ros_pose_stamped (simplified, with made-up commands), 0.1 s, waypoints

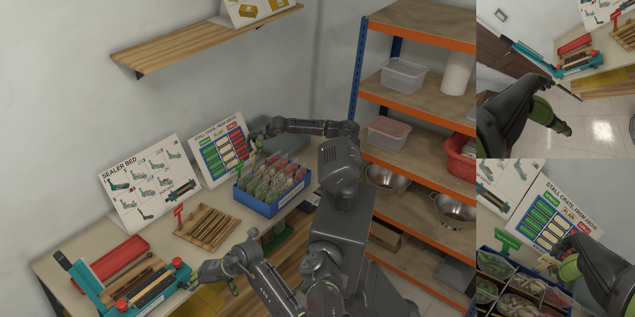R 505 -500 189, 11 -1 -99, 94 -32 11, 21, tips 15 28 124, 24 65 126, 6 64 125, -10 40 66, -22 40 59. L 308 359 345, 0 0 -100, -100 0 0, 96, tips 15 12 123, 21 -106 124, 4 -106 125, -13 -107 122, -28 -104 102. Base. Camera -59 1019 1361, 31 -74 -60, -93 -37 -4
right_pose: {position: {x: 0.5049, y: -0.5005, z: 0.1886}, orientation: {x: 0.811, y: 0.582, z: 0.042, w: 0.036}}
right_gripper: {position: 0.0211}
right_thumb: {thumb_x: 0.0154, thumb_y: 0.0285, thumb_z: 0.1239}
right_index: {index_x: 0.0237, index_y: 0.0647, index_z: 0.1255}
right_middle: {middle_x: 0.0058, middle_y: 0.0643, middle_z: 0.1249}
right_ring: {ring_x: -0.0098, ring_y: 0.0398, ring_z: 0.0658}
right_little: {little_x: -0.0216, little_y: 0.0395, little_z: 0.0590}
left_pose: {position: {x: 0.3075, y: 0.3587, z: 0.3447}, orientation: {x: 0.707, y: -0.707, z: 0.000, w: 0.000}}
left_gripper: {position: 0.0960}
left_thumb: {thumb_x: 0.0150, thumb_y: 0.0120, thumb_z: 0.1231}
left_index: {index_x: 0.0211, index_y: -0.1057, index_z: 0.1242}
left_middle: {middle_x: 0.0040, middle_y: -0.1062, middle_z: 0.1253}
left_ring: {ring_x: -0.0126, ring_y: -0.1069, ring_z: 0.1215}
left_little: {little_x: -0.0282, little_y: -0.1044, little_z: 0.1022}
base: {forward: 0.0000, left: 0.0000, turn_left: 0.000}

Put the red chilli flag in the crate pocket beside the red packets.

right_pose: {position: {x: 0.5062, y: -0.4987, z: 0.2008}, orientation: {x: 0.811, y: 0.582, z: 0.042, w: 0.036}}
right_gripper: {position: 0.0212}
right_thumb: {thumb_x: 0.0154, thumb_y: 0.0286, thumb_z: 0.1239}
right_index: {index_x: 0.0237, index_y: 0.0651, index_z: 0.1249}
right_ring: {ring_x: -0.0104, ring_y: 0.0403, ring_z: 0.0649}
right_little: {little_x: -0.0211, little_y: 0.0391, little_z: 0.0594}
left_pose: {position: {x: 0.3076, y: 0.3589, z: 0.3447}, orientation: {x: 0.707, y: -0.707, z: 0.000, w: 0.001}}
base: {forward: 0.0000, left: 0.0001, turn_left: 0.000}
